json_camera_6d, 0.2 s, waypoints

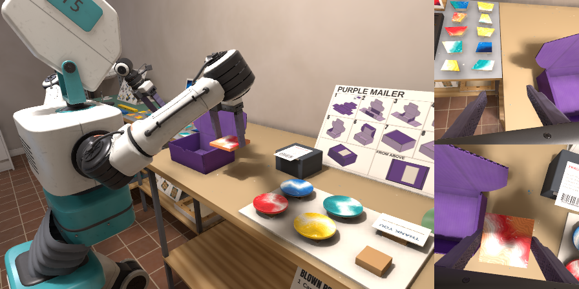R 45 -15 965, 18 89 43, 69 20 -70, 99. L -243 -138 1271, 53 69 50, 66 4 -75, 84. Base. Camera 460, -8 -93 -35
{"right": {"position": [0.045, -0.015, 0.965], "rotation": [0.706, -0.417, 0.572, 0.686, 0.202, -0.699], "gripper": 0.099}, "left": {"position": [-0.243, -0.138, 1.271], "rotation": [0.540, -0.724, 0.430, 0.656, 0.041, -0.754], "gripper": 0.084}, "base": [0.000, 0.000, 0.000]}

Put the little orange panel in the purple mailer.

{"right": {"position": [0.007, -0.032, 1.012], "rotation": [0.710, -0.419, 0.566, 0.682, 0.210, -0.700], "gripper": 0.089}, "left": {"position": [-0.243, -0.138, 1.271], "rotation": [0.540, -0.724, 0.430, 0.655, 0.040, -0.755], "gripper": 0.084}, "base": [0.000, 0.000, 0.000]}
